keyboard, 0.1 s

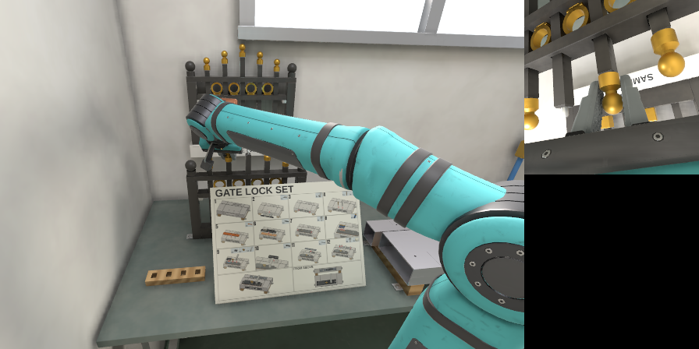R -93 316 765, 10 70 71, -99 1 12, 21. Base. Camera 615, 1 44 90, 100 -3 0

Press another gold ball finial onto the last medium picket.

> d1 z10
